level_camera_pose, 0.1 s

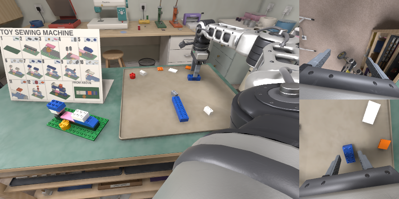R 234 355 611, 0 100 0, 3 0 100, 52. L -512 282 -250, 0 100 0, -5 0 100, 110. Base. Head -47 42. Camera 405, 0 67 74, 100 0 0
R558589403500600500503500600052 L372570187500600500495500600110 B500500500 E500500

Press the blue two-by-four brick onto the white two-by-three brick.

L372570188
